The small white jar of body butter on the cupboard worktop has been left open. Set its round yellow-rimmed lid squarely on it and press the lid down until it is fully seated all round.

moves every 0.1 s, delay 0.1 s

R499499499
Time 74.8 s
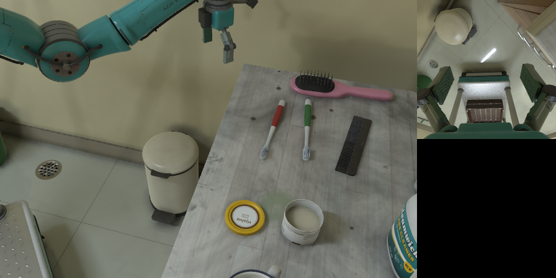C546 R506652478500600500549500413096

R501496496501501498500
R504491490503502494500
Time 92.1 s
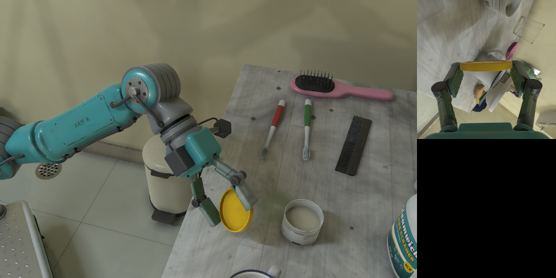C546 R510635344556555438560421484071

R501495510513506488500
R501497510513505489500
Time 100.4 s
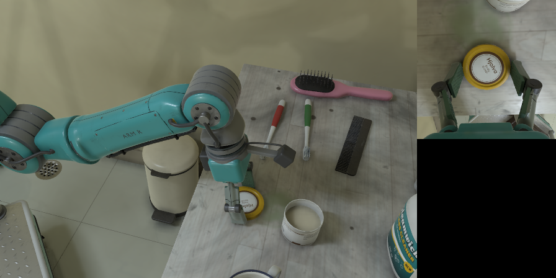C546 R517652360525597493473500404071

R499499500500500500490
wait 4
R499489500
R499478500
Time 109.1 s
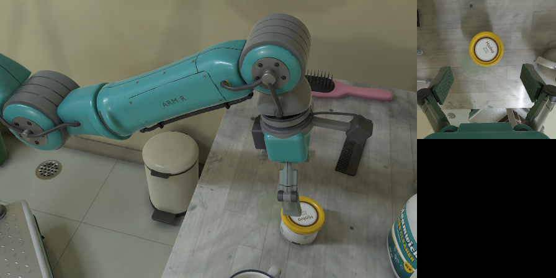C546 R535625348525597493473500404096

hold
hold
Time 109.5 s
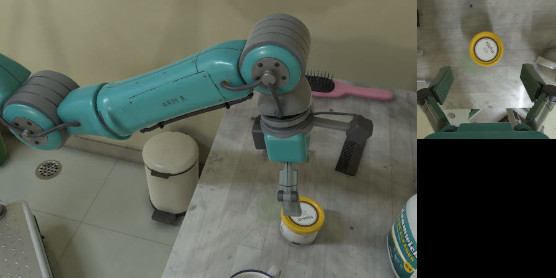C546 R535625348525597493473500404096

hold
hold
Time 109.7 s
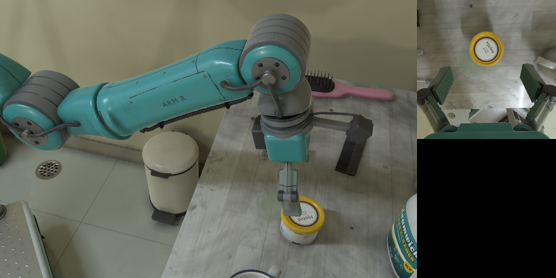C546 R535625348525597493473500404096

done
